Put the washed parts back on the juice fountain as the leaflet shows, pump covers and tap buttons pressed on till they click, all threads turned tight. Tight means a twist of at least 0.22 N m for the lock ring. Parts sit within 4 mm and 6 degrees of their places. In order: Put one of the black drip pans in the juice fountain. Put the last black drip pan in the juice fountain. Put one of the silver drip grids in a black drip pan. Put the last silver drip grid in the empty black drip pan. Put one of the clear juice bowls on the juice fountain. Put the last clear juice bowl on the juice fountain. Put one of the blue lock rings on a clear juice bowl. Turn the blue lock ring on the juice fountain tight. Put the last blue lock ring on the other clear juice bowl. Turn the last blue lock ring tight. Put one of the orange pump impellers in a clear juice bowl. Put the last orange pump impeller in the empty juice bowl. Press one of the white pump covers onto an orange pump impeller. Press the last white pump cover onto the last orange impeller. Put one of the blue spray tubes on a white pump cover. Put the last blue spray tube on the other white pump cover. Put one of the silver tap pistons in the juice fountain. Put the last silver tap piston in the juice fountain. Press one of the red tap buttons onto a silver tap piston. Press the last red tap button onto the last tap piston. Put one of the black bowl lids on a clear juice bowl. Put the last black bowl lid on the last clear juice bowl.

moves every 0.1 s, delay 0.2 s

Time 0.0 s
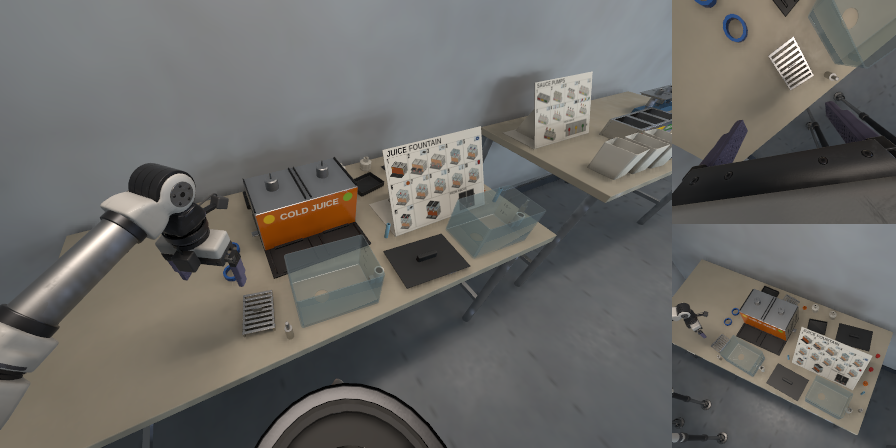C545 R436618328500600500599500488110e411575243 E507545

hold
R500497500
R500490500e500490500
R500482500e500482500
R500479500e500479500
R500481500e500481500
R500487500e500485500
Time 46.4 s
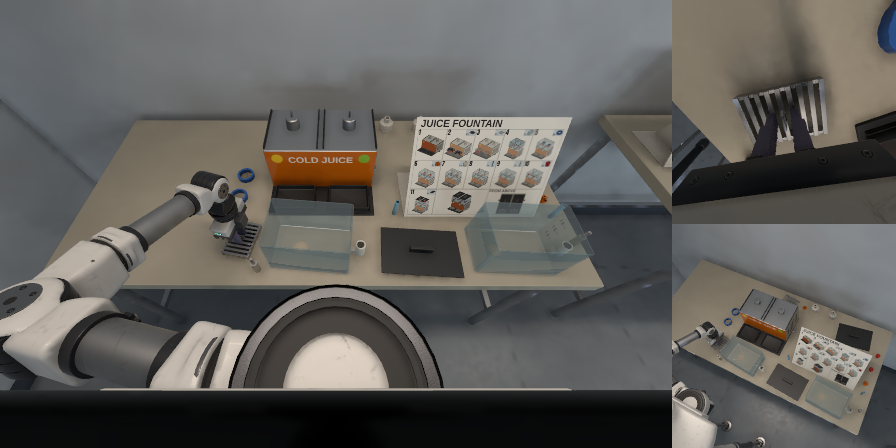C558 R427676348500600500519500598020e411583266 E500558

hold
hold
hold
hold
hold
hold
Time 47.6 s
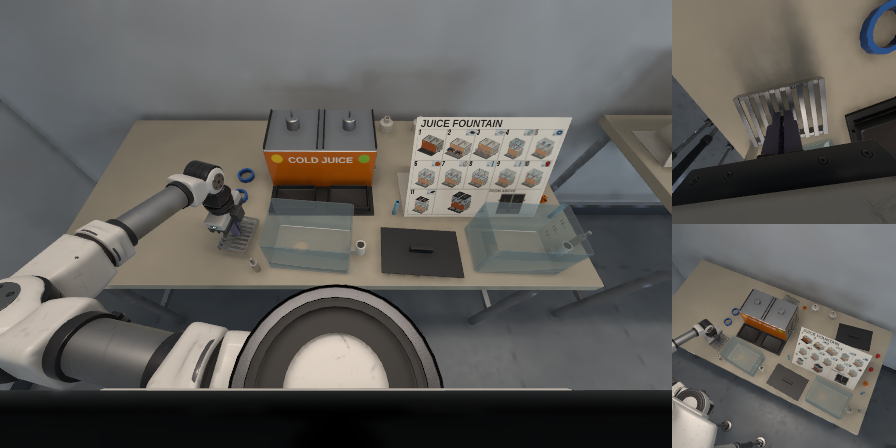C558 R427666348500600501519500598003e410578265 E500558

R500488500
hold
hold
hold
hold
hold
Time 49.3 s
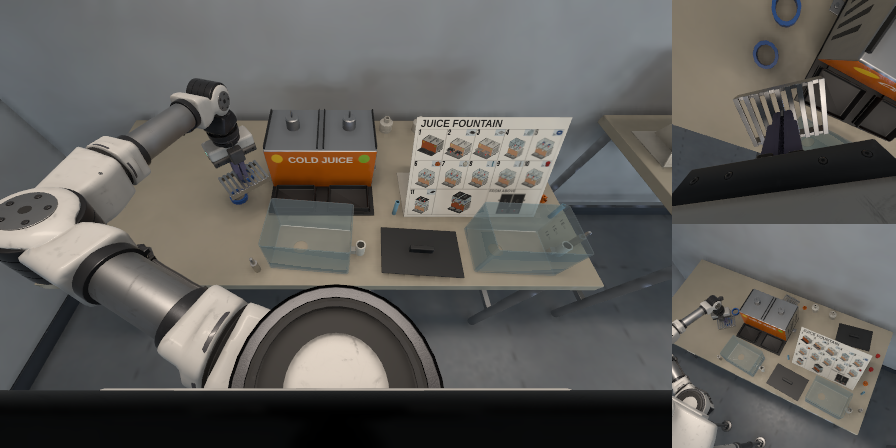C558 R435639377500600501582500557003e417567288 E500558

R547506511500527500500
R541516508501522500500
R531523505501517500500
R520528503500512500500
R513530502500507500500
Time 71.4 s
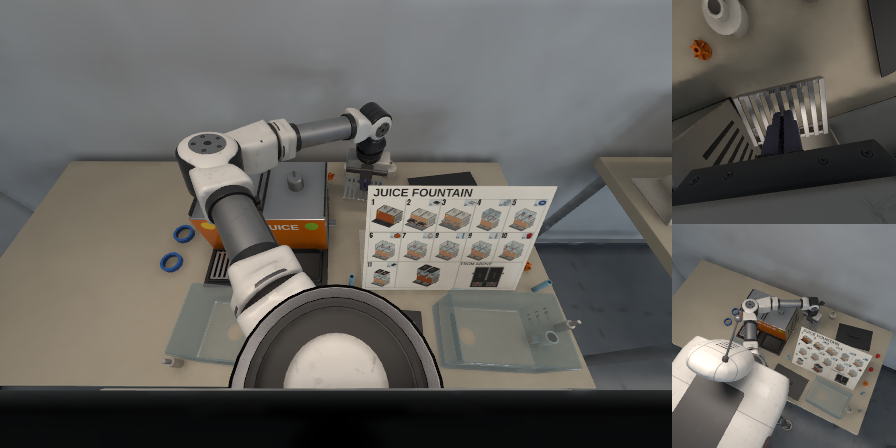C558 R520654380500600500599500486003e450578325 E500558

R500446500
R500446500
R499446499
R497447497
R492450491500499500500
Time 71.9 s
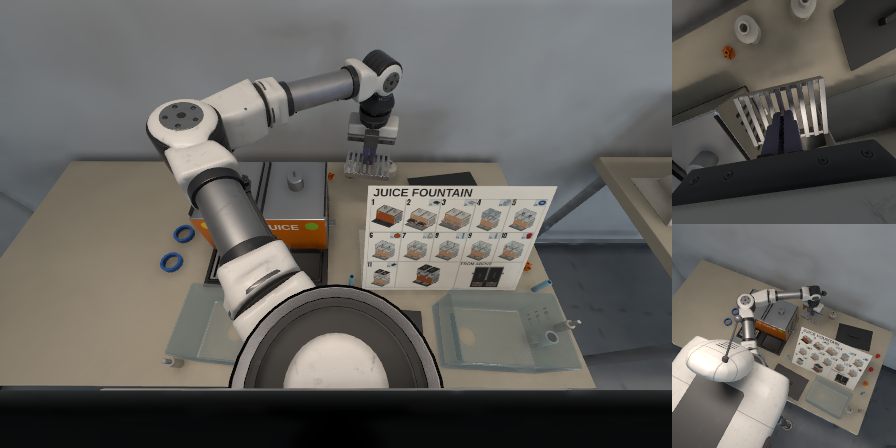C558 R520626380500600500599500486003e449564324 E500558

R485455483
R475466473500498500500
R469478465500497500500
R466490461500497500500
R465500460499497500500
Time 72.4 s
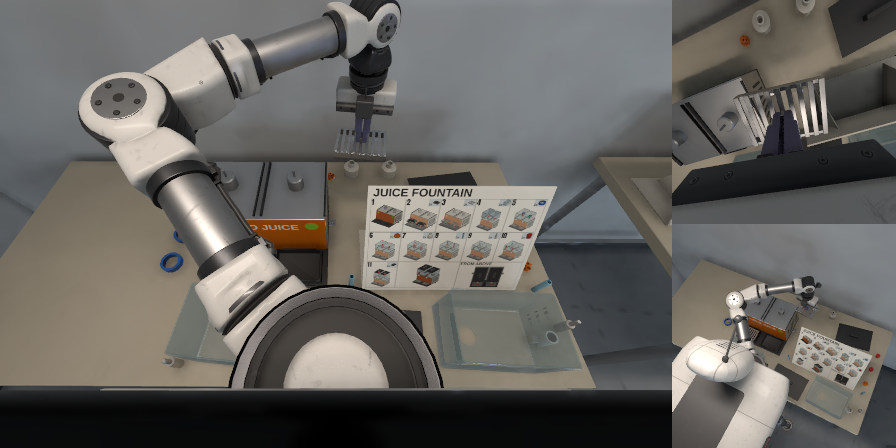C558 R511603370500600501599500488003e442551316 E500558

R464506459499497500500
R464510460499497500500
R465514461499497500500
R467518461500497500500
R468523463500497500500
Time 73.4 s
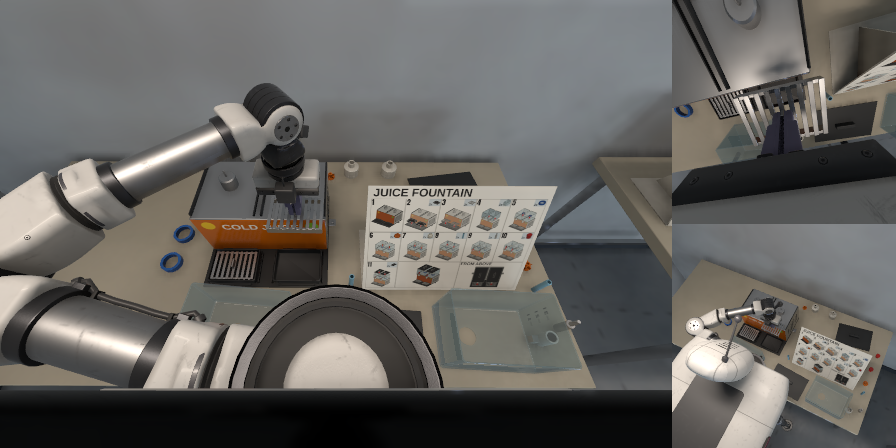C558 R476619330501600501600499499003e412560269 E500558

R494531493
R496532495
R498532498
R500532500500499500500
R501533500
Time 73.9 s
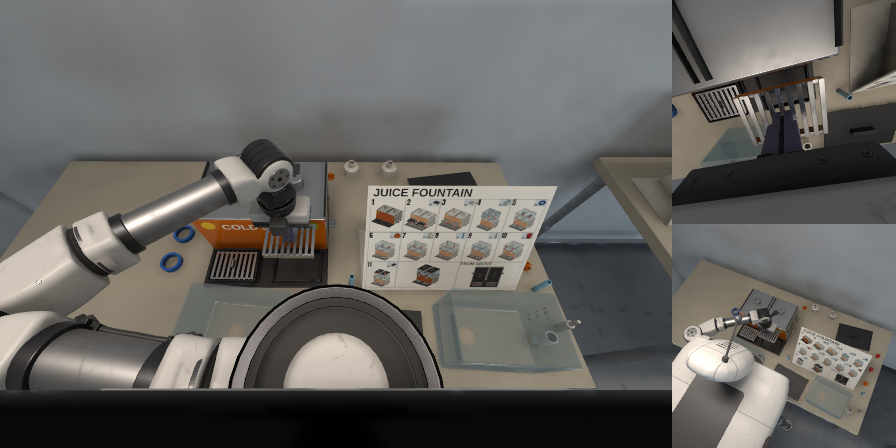C558 R472637325500600501600500500003e409570260 E500558

R500533500500500500500
R500532500e501519502
R500532500e502521502
R500529500
R500524500
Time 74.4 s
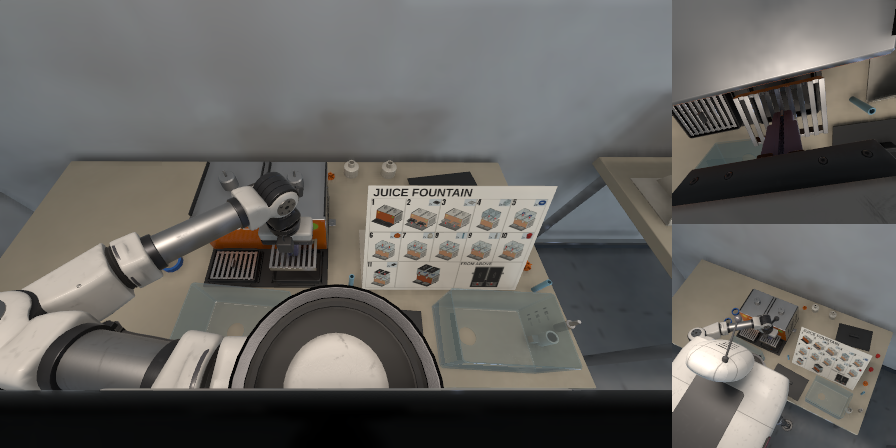C558 R472655325500600501600500500003e410579261 E500558

R500514500
hold
hold
hold
hold
R500506500
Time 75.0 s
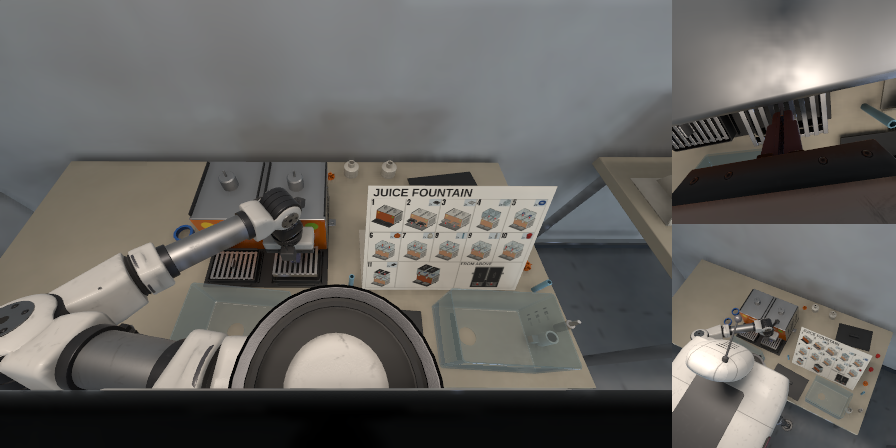C558 R472664325500600501600500500003e410585262 E500558

R501511500
R501511500
R500508500
R500507500
R500509500
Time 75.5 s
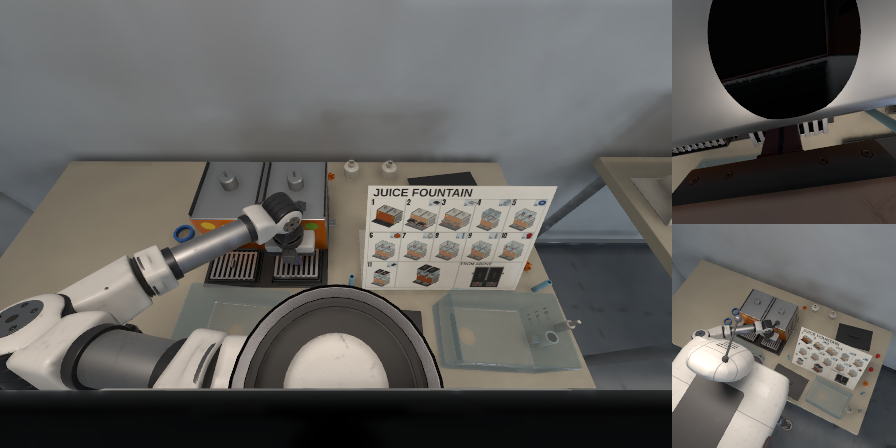C558 R472668325500600501600500500003e410586262 E500558

R500511500
R500511500e502509500
R500508500
hold
hold
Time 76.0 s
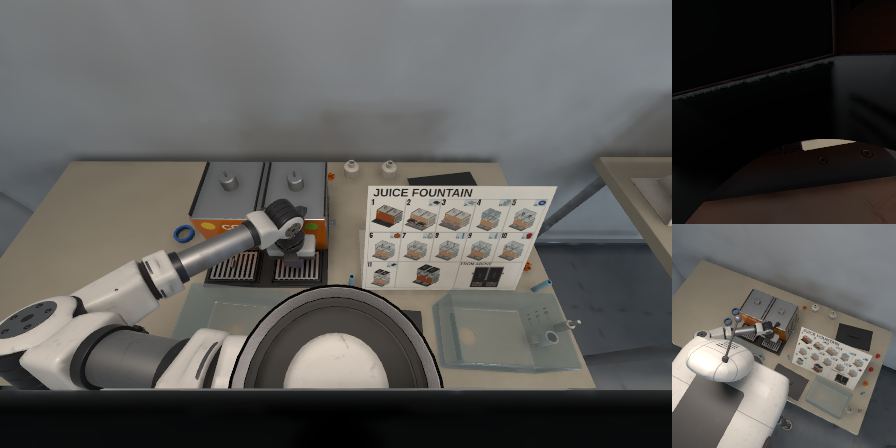C558 R472673325500600501600500500003e411589263 E500558

R500501500
R500500500500500500515
hold
hold
hold
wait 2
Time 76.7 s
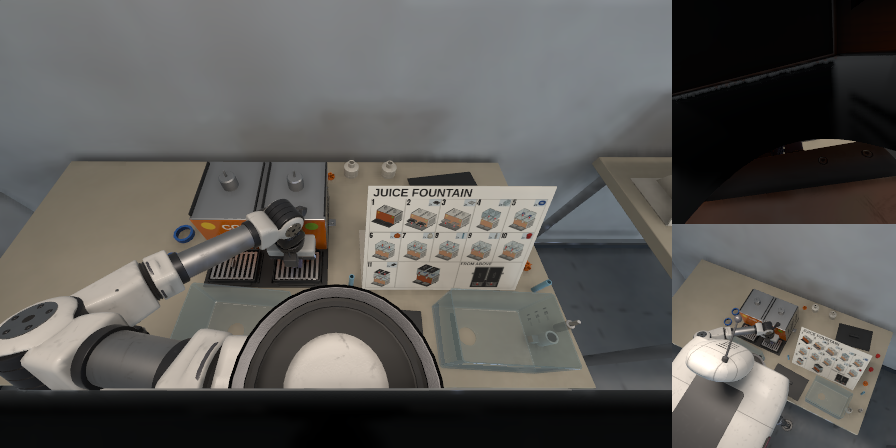C558 R472673325500600501600500500011e411590262 E500558

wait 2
R500485500500500500529
R500470500
R500458500e497479497
R500450501e497477496
R501447504500498500500e499473502
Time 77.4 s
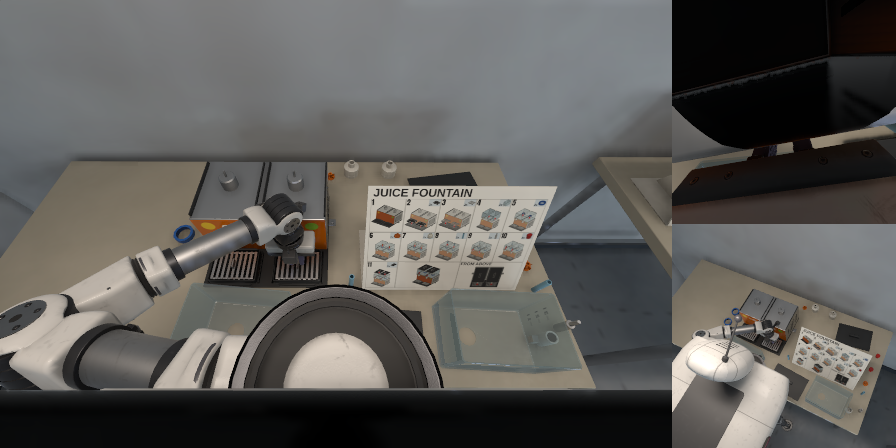C558 R472667325500600501600500500018e410586262 E500558

R503448510500495500500e500475508
R505451519499491500500
R506455528499488500500
R509463537500484500500
R511470544500480500500
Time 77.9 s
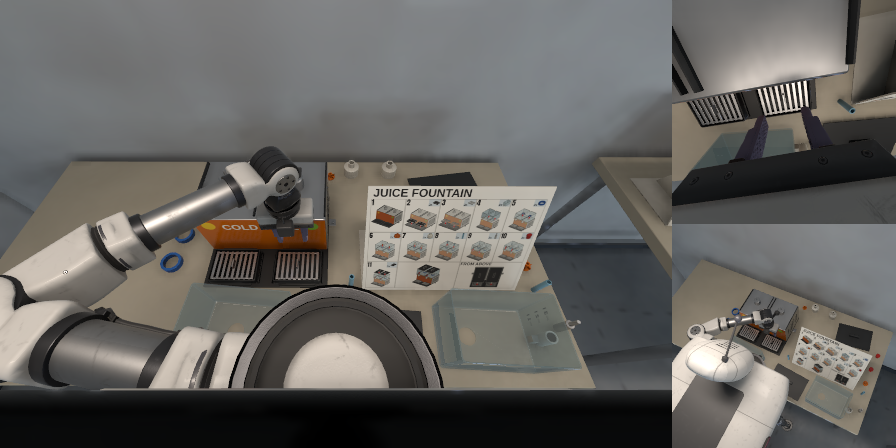C558 R473639330500600501600500508047e410573265 E500558

R512476548500479500500
R512480549500479500500
R512483550501478500500
R513486551501477500500
R513490552501478500500
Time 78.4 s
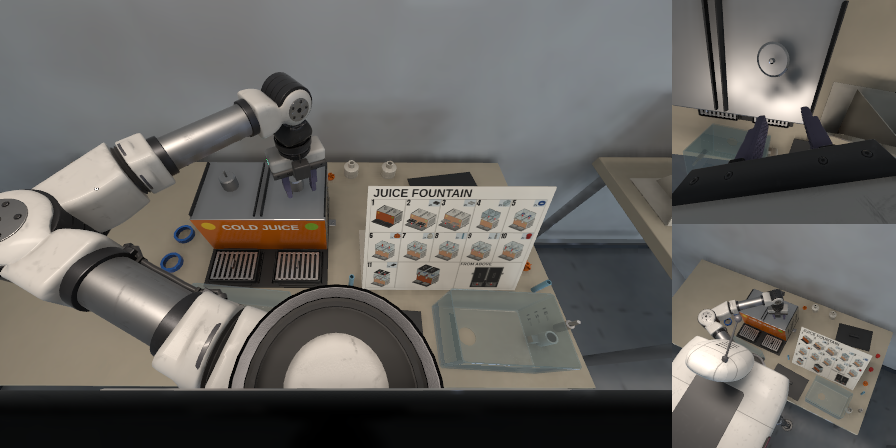C558 R479623353500600500591500542047e417564287 E500558

R513493553501478500500
R512496553501478500500
R512499553501478500500
R512502553501478500500
R512506552501479500500
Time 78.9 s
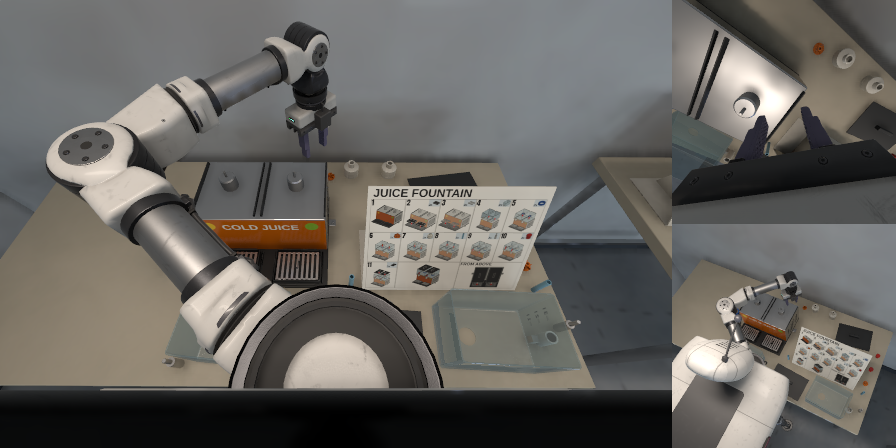C558 R486617382500600500565500576047e432560309 E500558

R511516547501481500500
R509528540501484500500
R506537529501489501500
R503542517501493501500
R501545508
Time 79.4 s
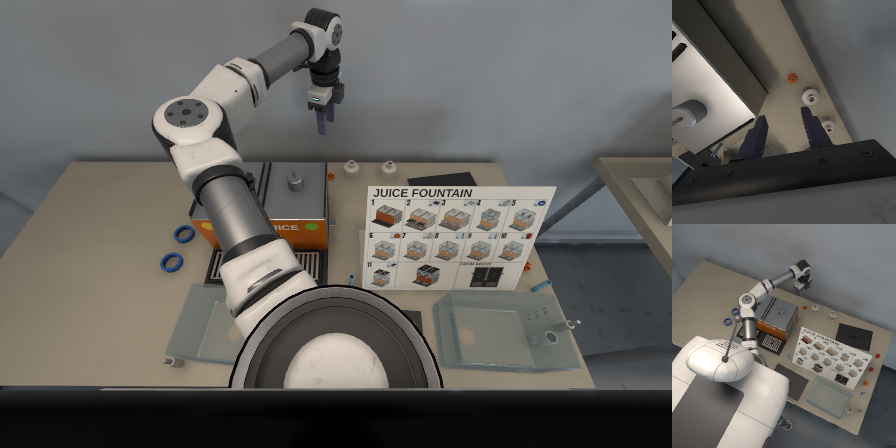C558 R492624408500600500532500595047e452565327 E500558

R499546503500499500500
R499546501
R500546501
R500545500501500500500
R500543500
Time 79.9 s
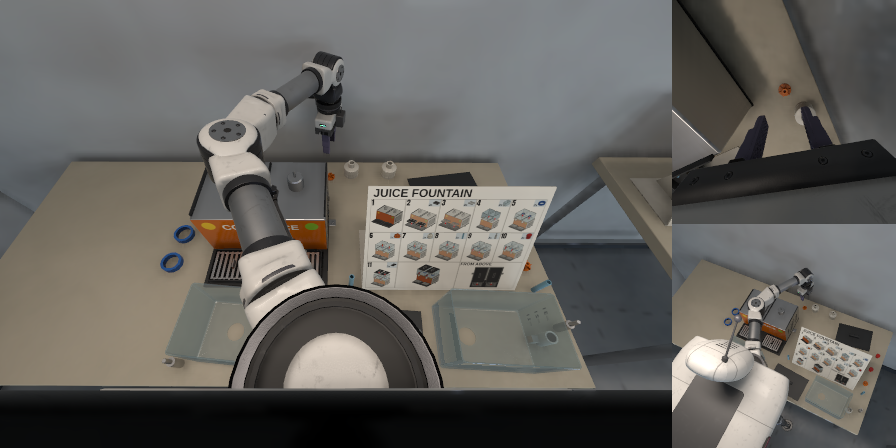C558 R493648412500600499526501597047e458577330 E500558

R500537500
R500528500
R500515500
hold
hold
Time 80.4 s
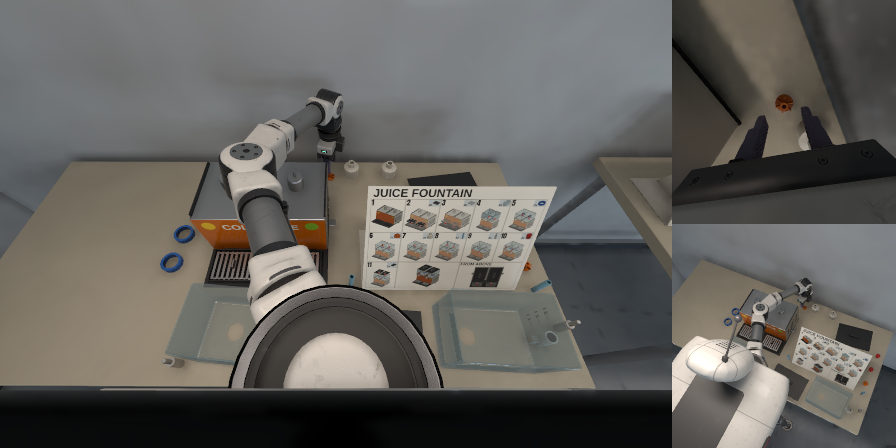C558 R493669412499600500526500597047e462588331 E500558

hold
R499512500
R499523500
R500526500
R500521501
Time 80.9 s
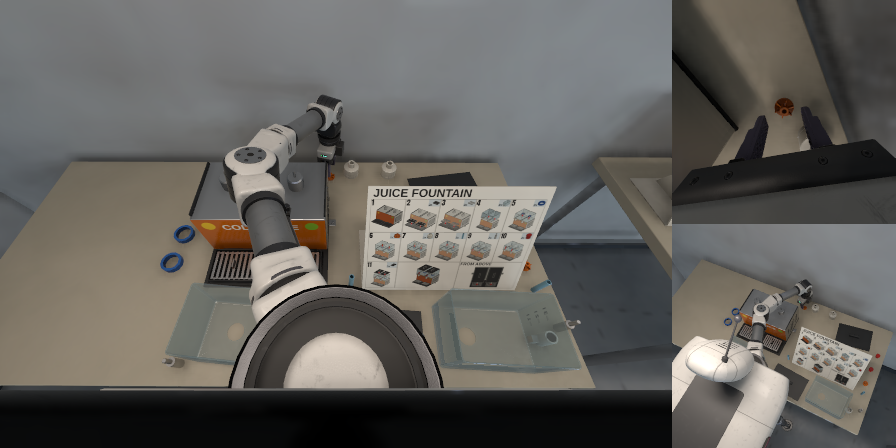C558 R493674412499600500526500597047e462590331 E500558

R500513500
hold
hold
R500500500500500500460
R500500500500500500460
R500500500500500500460
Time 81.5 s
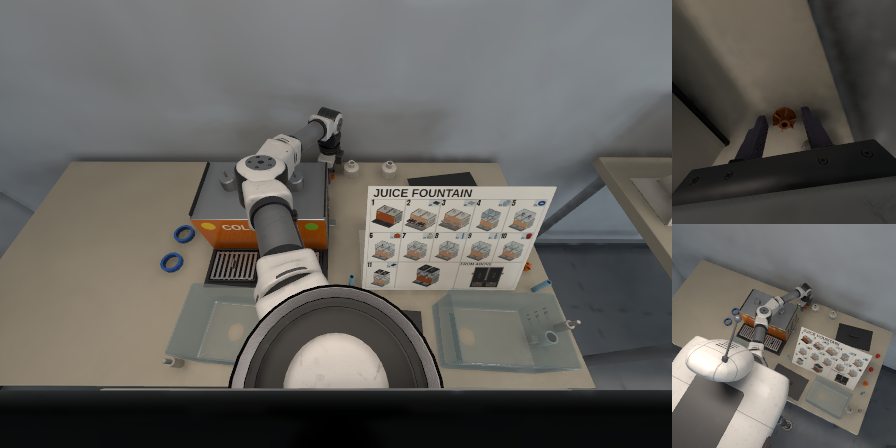C558 R493681412499600500526500597047e465595331 E500558

R500500500500500500463
hold
hold
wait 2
R500486500
R500471500
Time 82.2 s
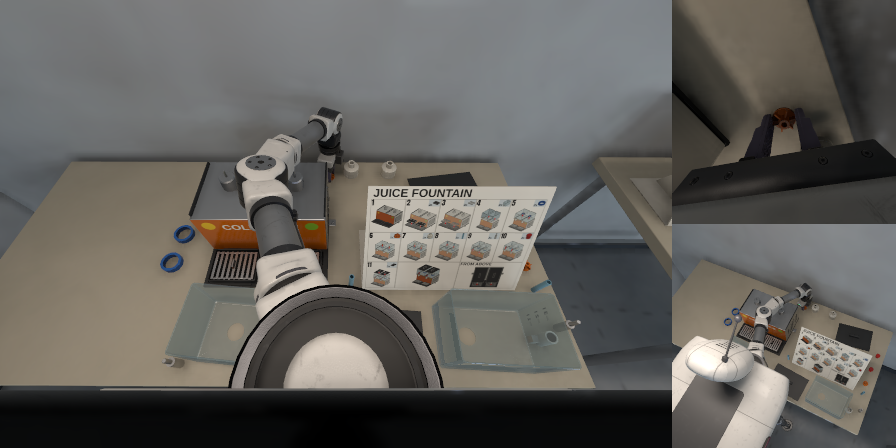C558 R493681412499600500526500597031e465595331 E500558

R499457500
R499451500
R494449499
R488450498e485478495
R478453497
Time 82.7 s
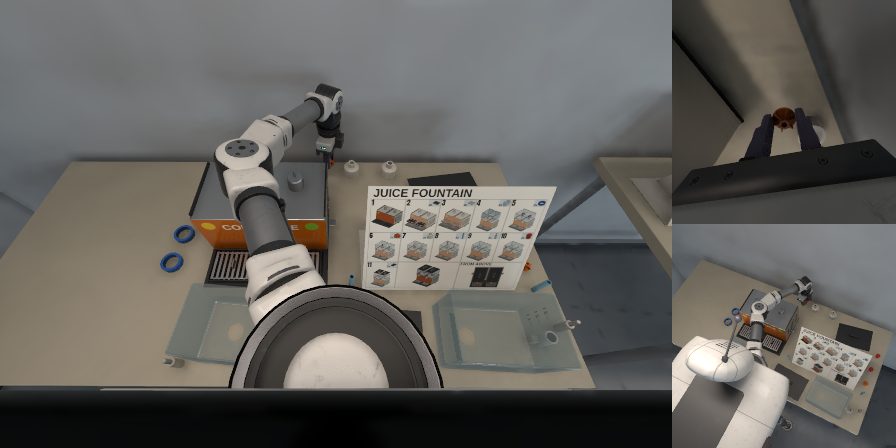C558 R492662413499600501526500597031e460585331 E500558

R471457495
R464463493
R460468491
R458474484
R460478476
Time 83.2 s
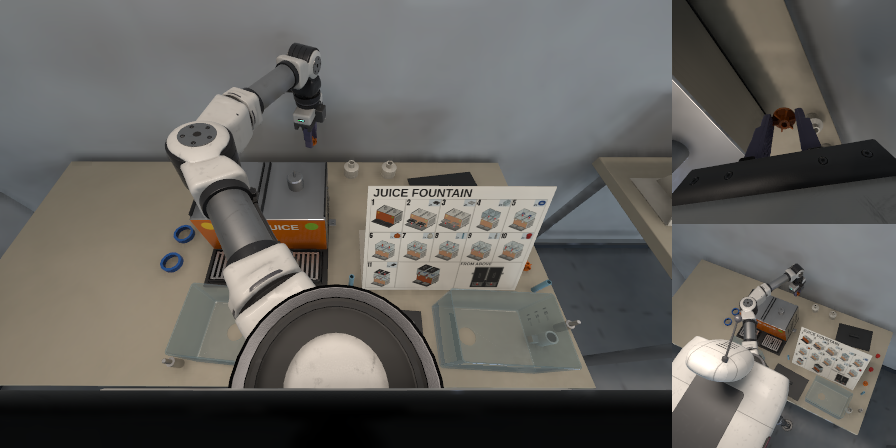C558 R477638410499600500526500597031e450573326 E500558

R465484466
R470490459
R475495454
R479498452
R481500451
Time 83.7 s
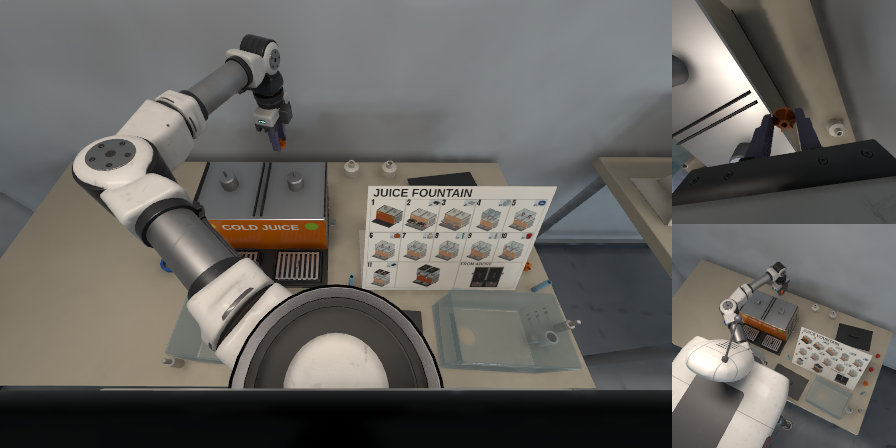C558 R458628393499600501526499597031e431567309 E500558

R481501450
R481501450
R481500451
R482500452
R483501454
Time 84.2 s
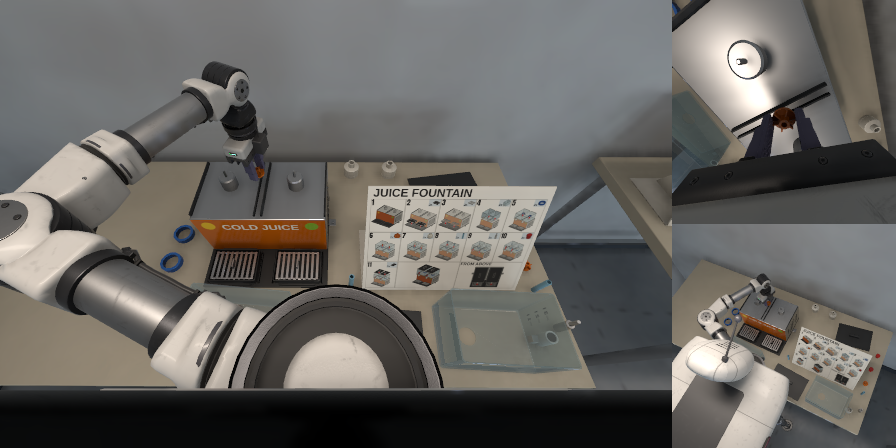C558 R447628366500600501526499597031e416564284 E500558

R486501462
R490500473
R495500487
R498501496
hold
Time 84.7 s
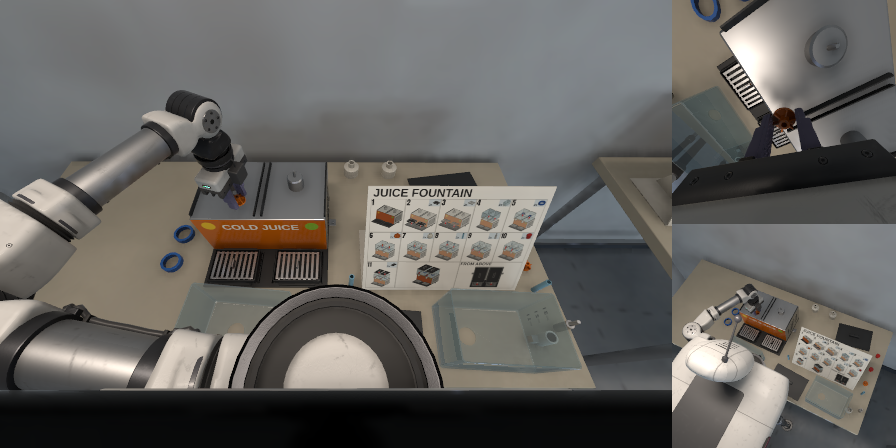C558 R440628346500600501526499597031e410563261 E500558

R500500501
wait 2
B497502500
B491508500
B483516500
B474523500
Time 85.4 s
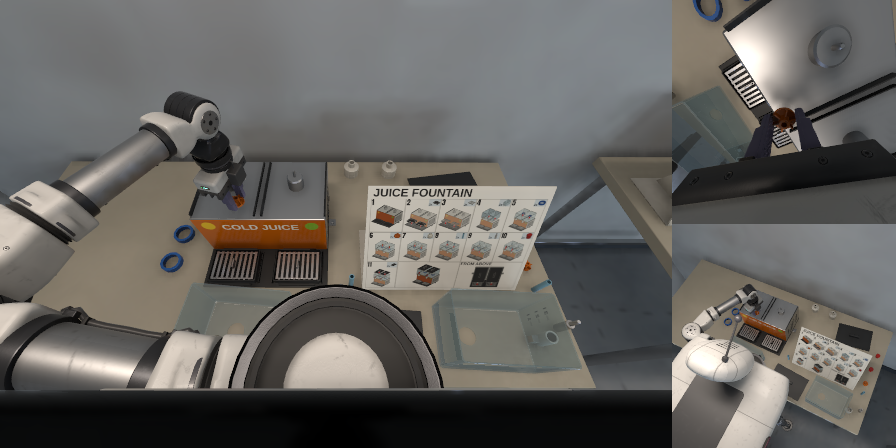C558 R440628345500600500526500597031e410563260 E500558

B467530500
B462534499
B459537499
B458538500
B460537500
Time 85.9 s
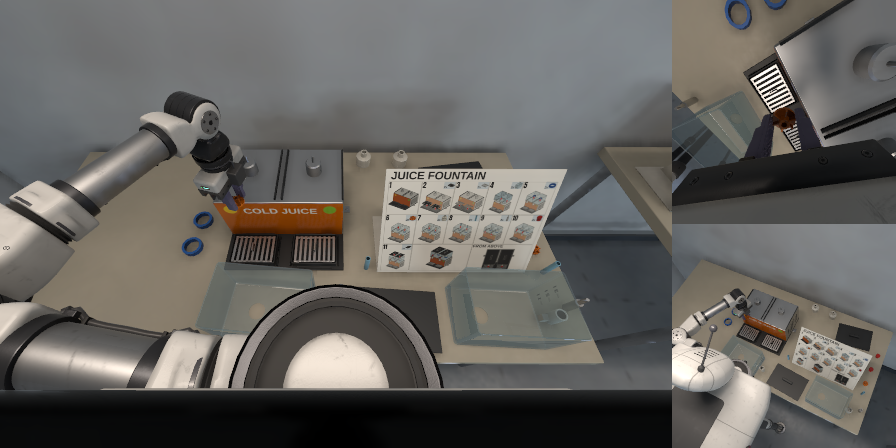C558 R440628345500600500526500597031e410563260 E500558

B464533500
B469528500
B476522500
B484515500
B493506500
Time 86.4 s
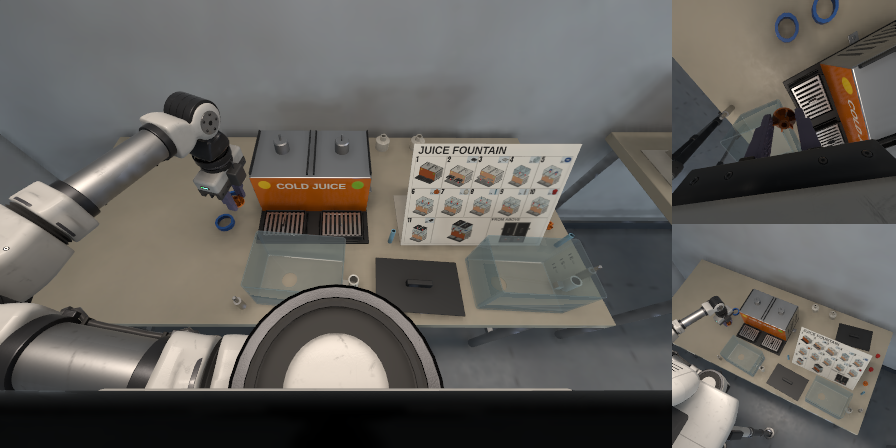C558 R440628346500600501526499597031e410563261 E500558

hold
hold
hold
hold
hold
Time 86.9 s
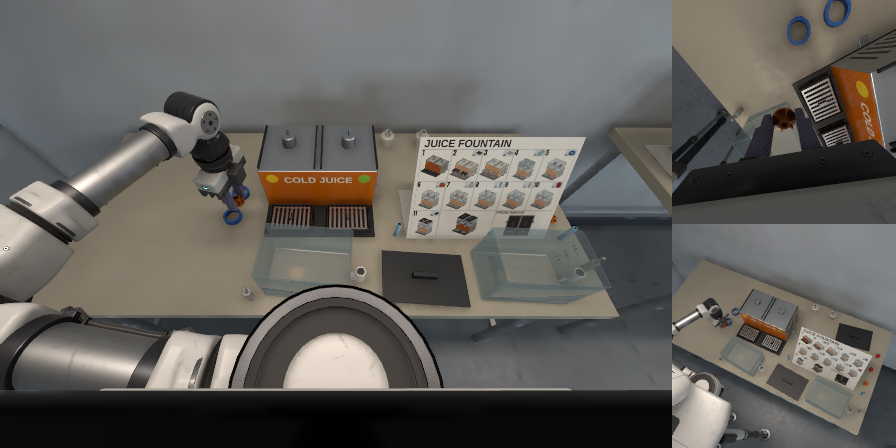C558 R440628345500600500526500597031e410563260 E500558

hold
R490508500
R478516500
R469525499
R465531499
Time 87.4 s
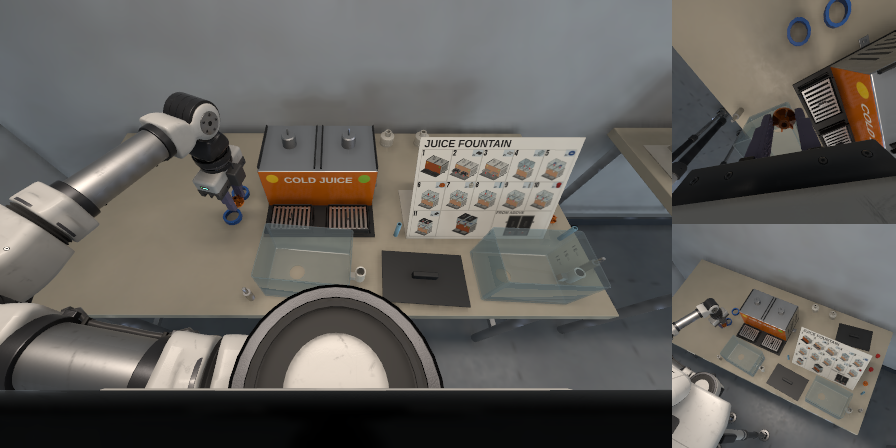C558 R438629346500600500526500597031e410564260 E500558

R468535499
R473536500500500500500
R479534500
R485531500
R490529500500500500500
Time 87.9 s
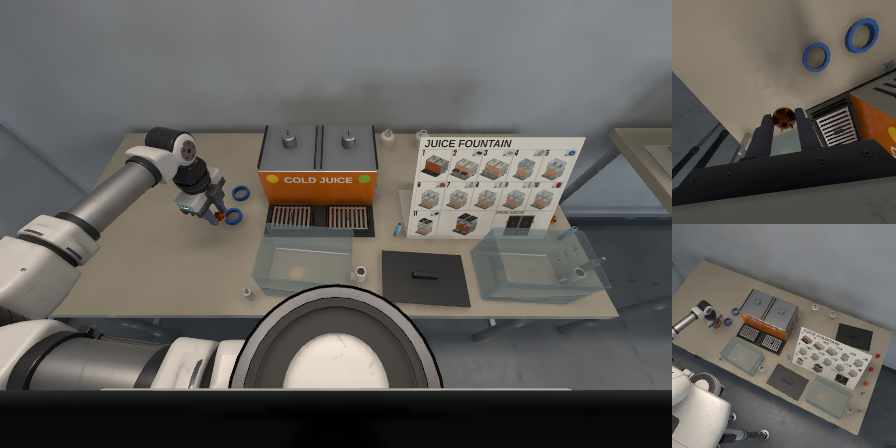C558 R421647345500600500526500597031e409573257 E500558

R493530500
R495531500
R498531500
R499527500
R499522500
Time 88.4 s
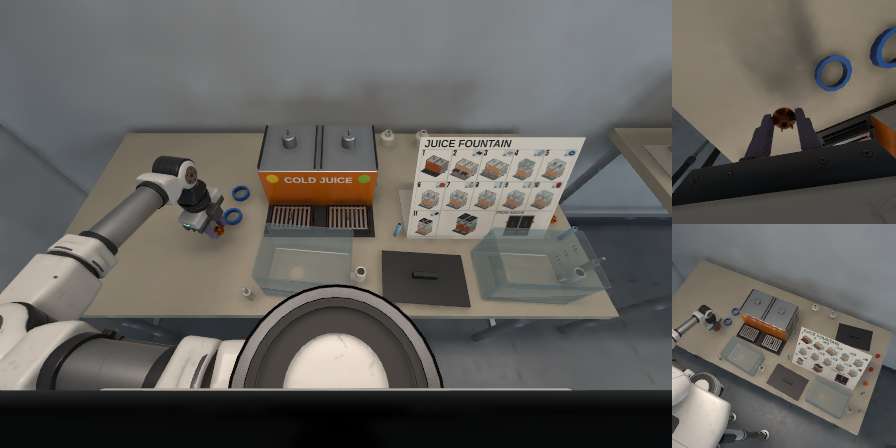C558 R416664345501600500526500597031e409581258 E500558

R500513500
hold
R500500500
Re500502498
hold
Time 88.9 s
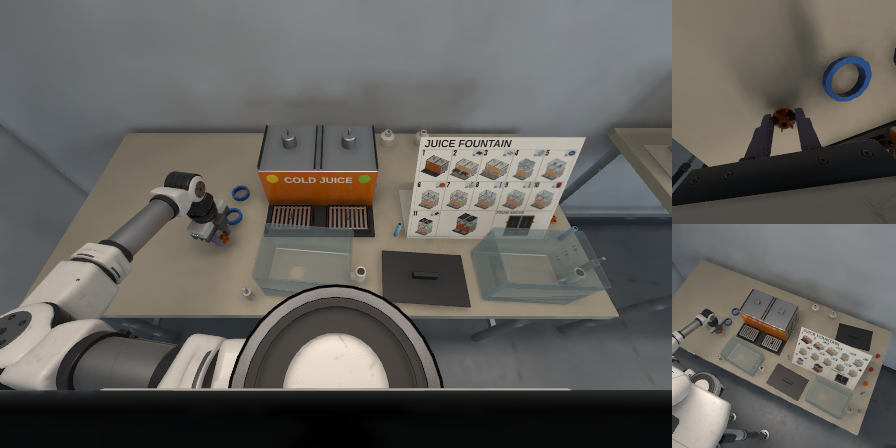C558 R416673345501600500526500597031e410586260 E500558

hold
hold
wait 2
R500500501
hold
hold
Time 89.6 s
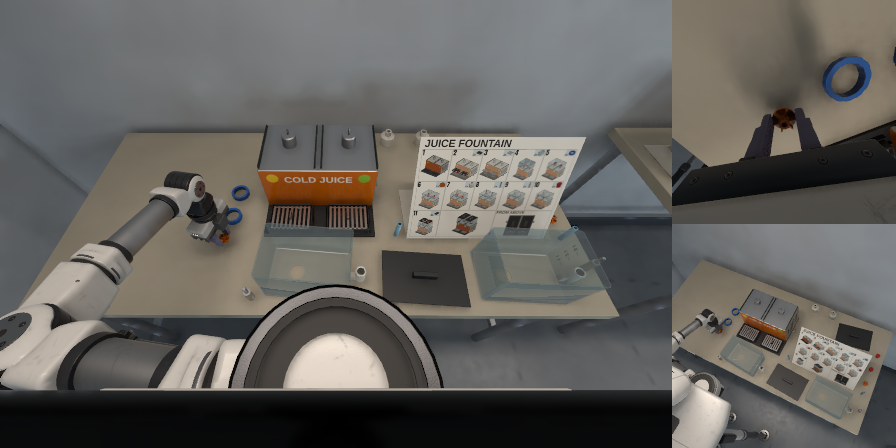C558 R416673345501600500526500597031e410587259 E500558

hold
R500508499
R500515499499500500500
R500516500
R501513500
R500509500
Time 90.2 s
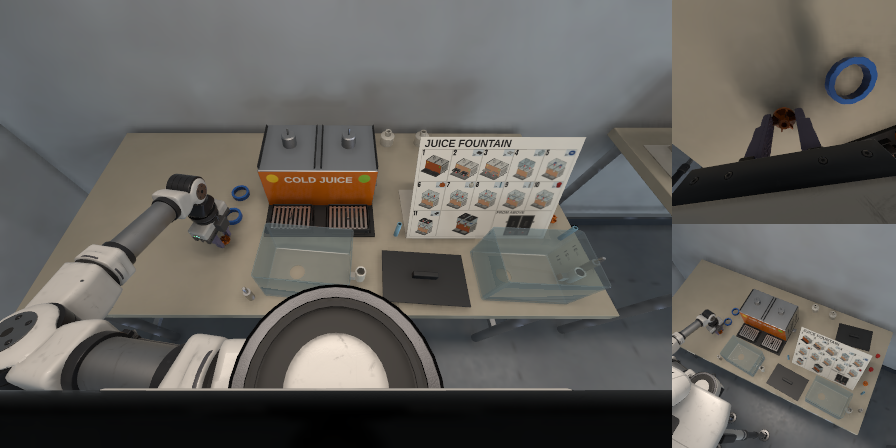C558 R415676345501600499526501597031e410588260 E500558

R500506500
hold
hold
hold
hold
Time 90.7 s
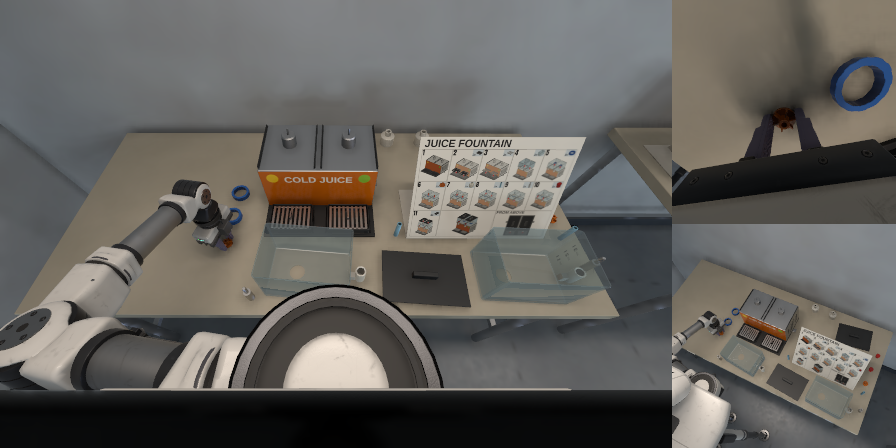C558 R416681345500600499526501597031e411590261 E500558

hold
R500500499500500500514
hold
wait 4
R500485501
R501470501500500500475
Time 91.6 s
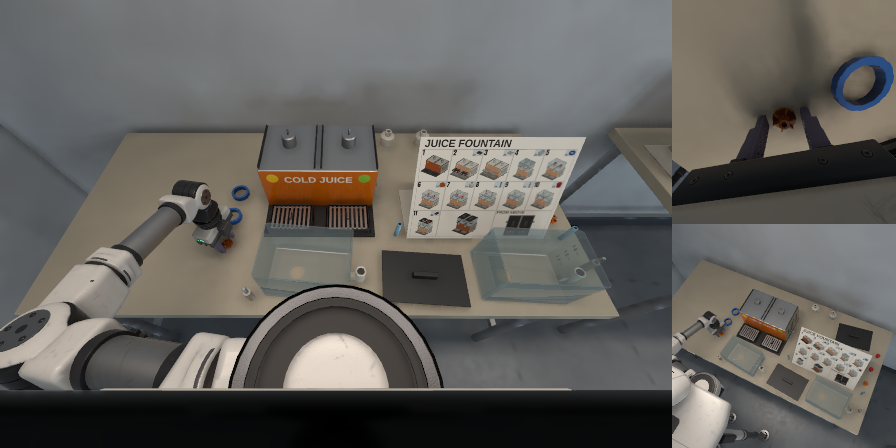C558 R416681345500600499526501597045e411590261 E500558

R503458499e497481494
R508452499500499500500
R516451499500498500500
R525455498500498500500
R535461497500498500500
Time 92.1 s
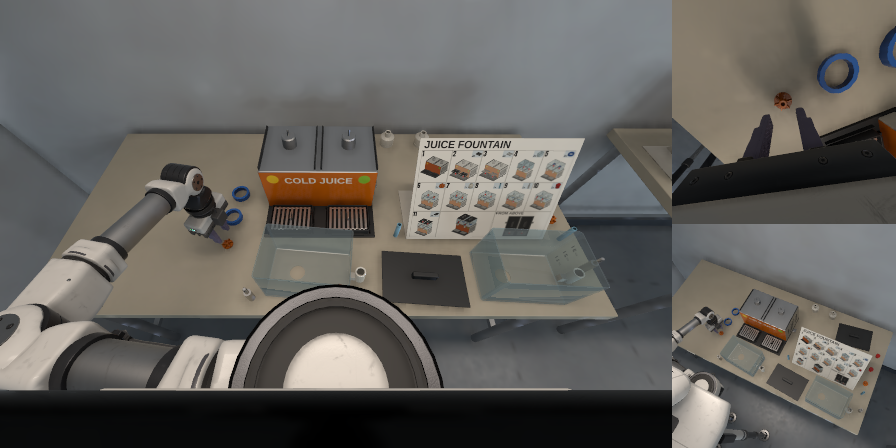C558 R417665345500600499525501597026e410583258 E500558

R542468496500497500500
R546474497500496500500
R549479496500496499500
R551484496500496499500
R551488496500496500500e503497519
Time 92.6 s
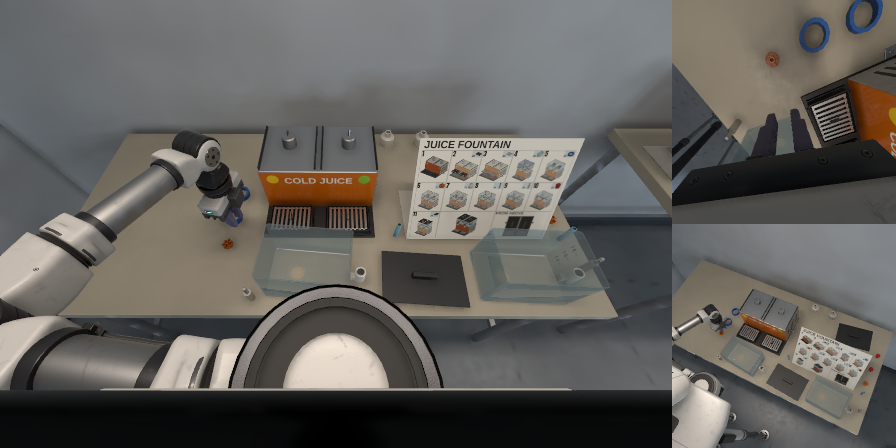C558 R437644343500600500520500598020e409571259 E500558

R553493496500497500500
R553497496500497500500
R552498496500496500500
R549500496500496499500
R539503497500497499500
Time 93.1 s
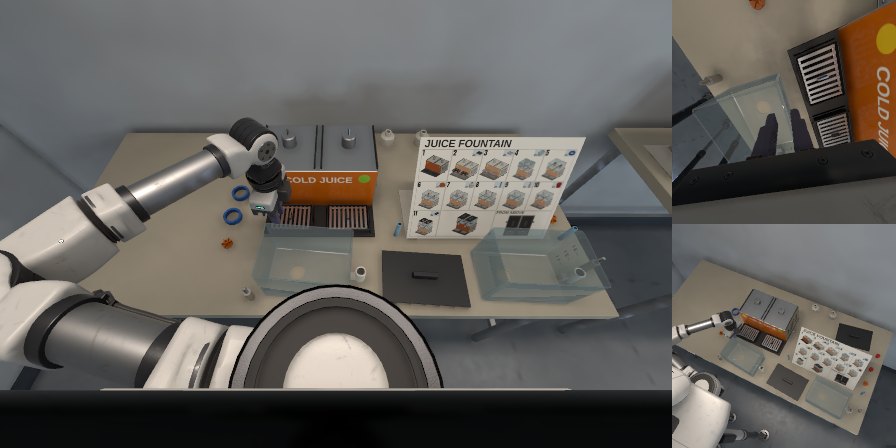C558 R465638341499600500513500599020e411568270 E500558

R526505498
R513504498
hold
R500500500500500500500
hold
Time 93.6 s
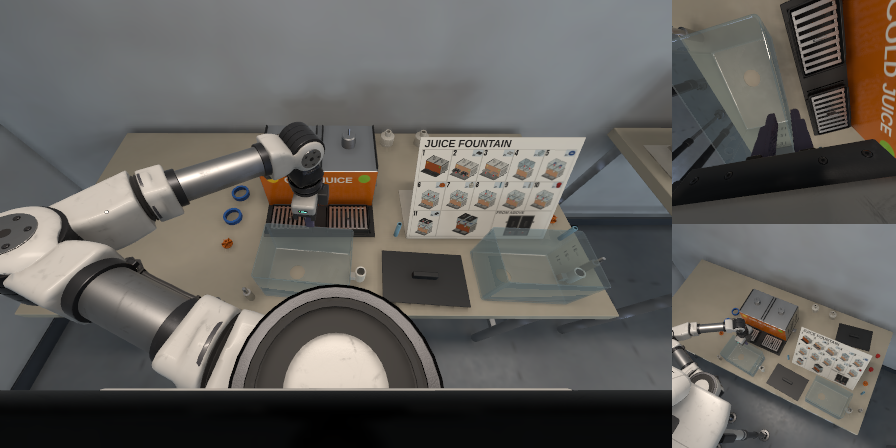C558 R483639340500600500509500600020e415569282 E500558

R500502501
R500511500
R499521500
R499525500
R500524500
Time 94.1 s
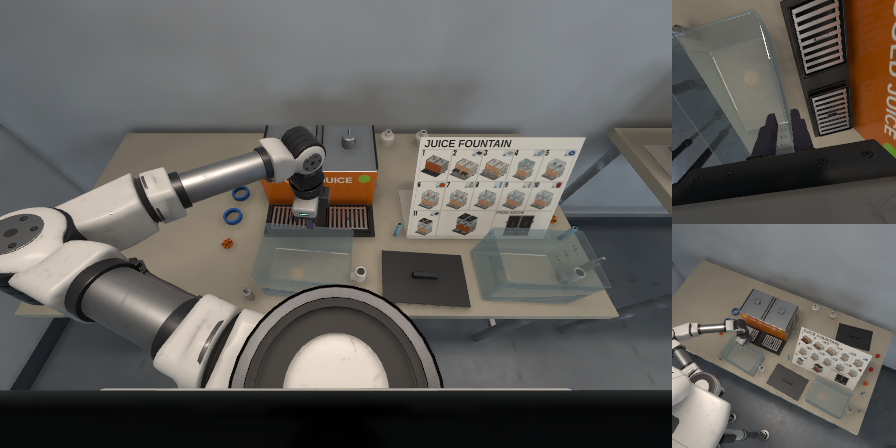C558 R484642340500600500509500600020e415570283 E500558

R500522500
R500519500e500514500
R500511500
hold
R500500500
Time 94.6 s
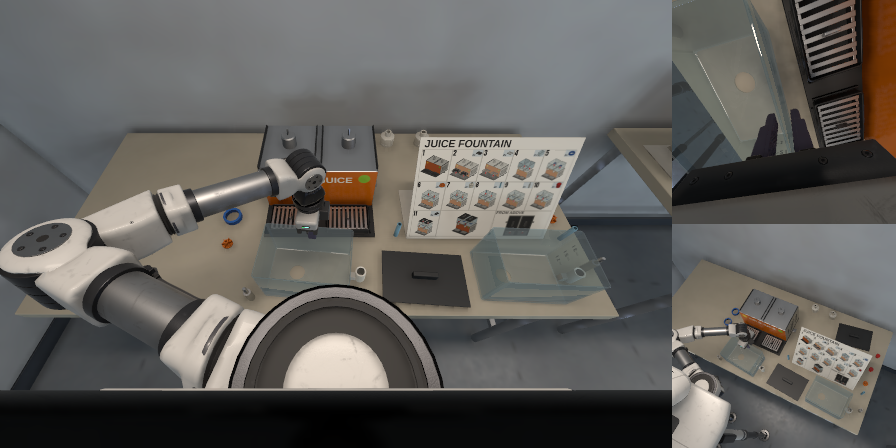C558 R484654340500600500509500600020e415577284 E500558

R500500500500500500480
hold
hold
hold
hold
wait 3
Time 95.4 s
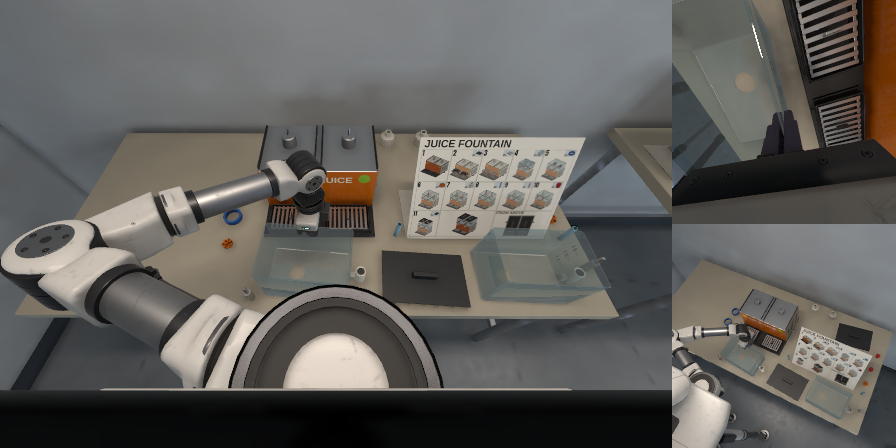C558 R483655340500600500509500600003e415578284 E500558

R500489500
R500478500
R500469499
R500464499
R500469500
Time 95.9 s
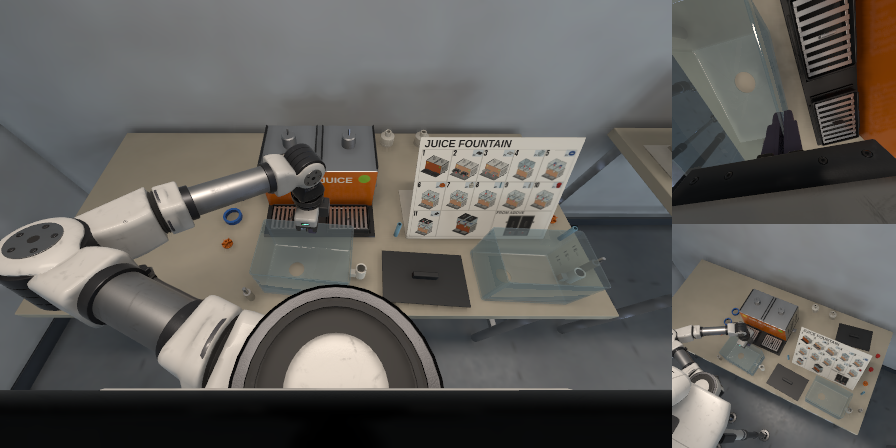C558 R483649340500600501509499600003e415575283 E500558

R500478500
R500488499
hold
hold
R500499500
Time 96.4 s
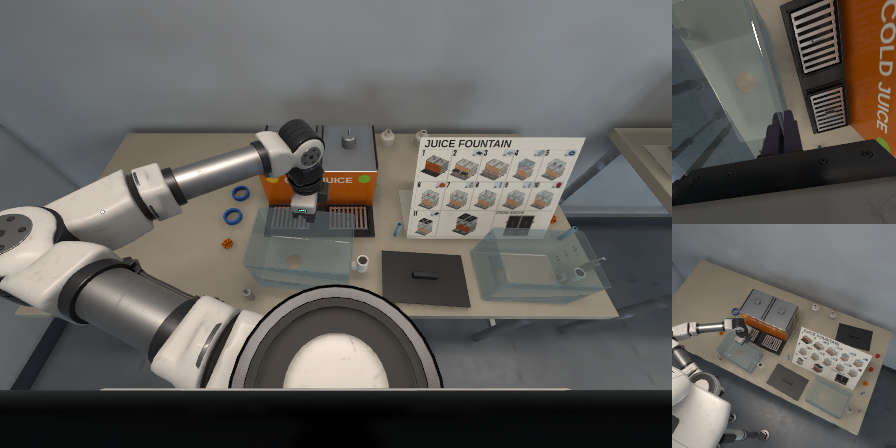C558 R483637340500600501509499600003e415568282 E500558

R500496500
R500485501498501500500
R500472503498503500500
R500462510499510501500
R500456518499518501500e505485510
R499454524499524500500e507486513
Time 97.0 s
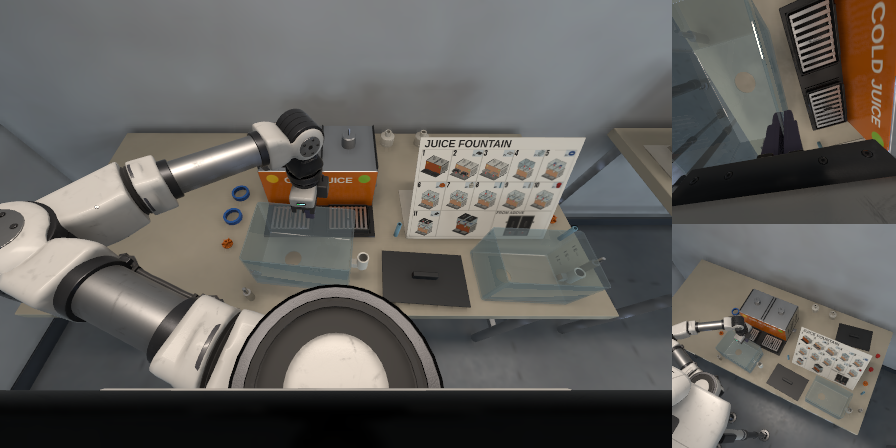C558 R483631340500600500511500599003e415565282 E500558

R499454527500527500500
R500454528500528500500
R500455529499528500500
R499459531500527500500
R499464533500528500500
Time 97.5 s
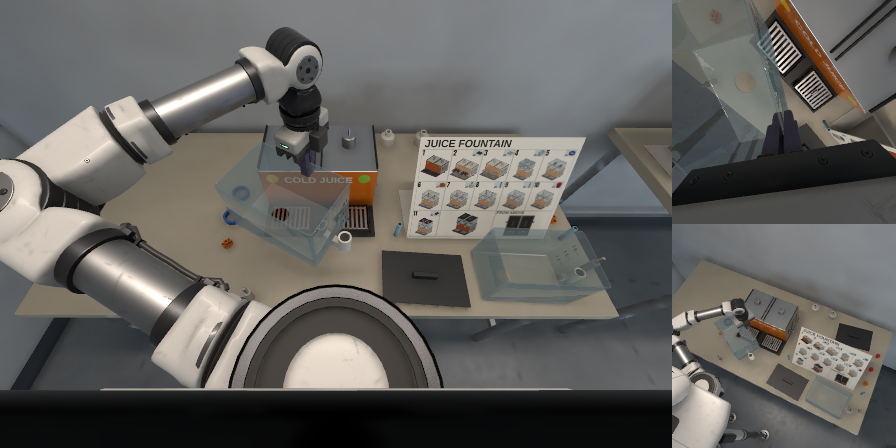C558 R483606353500600500554500584003e420556290 E500558

R499472537500528501500e519485523
R499479542500528501500e523481524
R499487547500528501500e525489527
R498494550500527501500
R498500548500525501500
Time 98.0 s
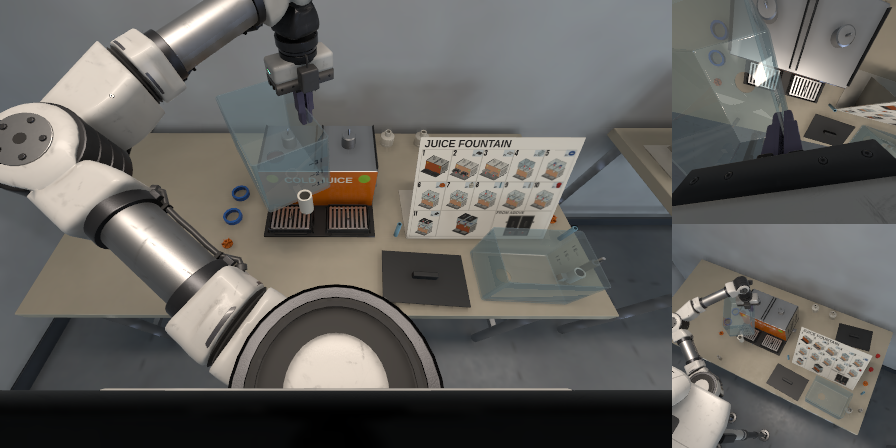C558 R483589373501600500590499544003e430549302 E500558

R499505541500521501500
R499512527500513502500
R498517513500506502500
R498512504
hold
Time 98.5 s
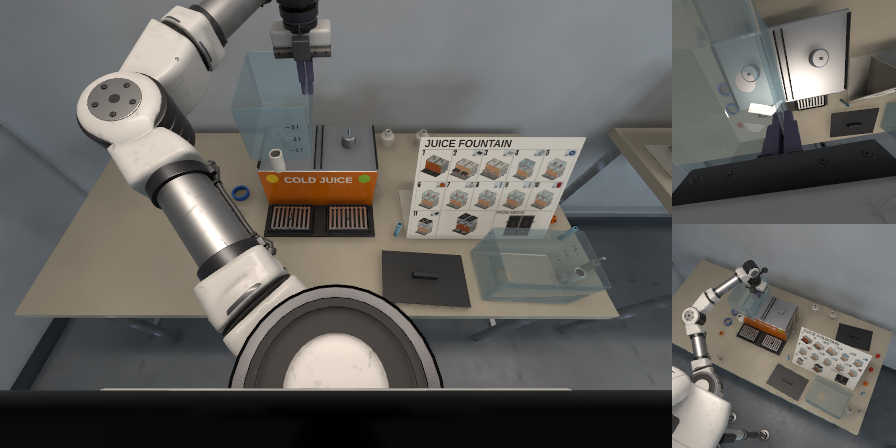C558 R482590395501600499600499502003e442552317 E500558

hold
R500499500501500502500
hold
hold
R499506499500500502500
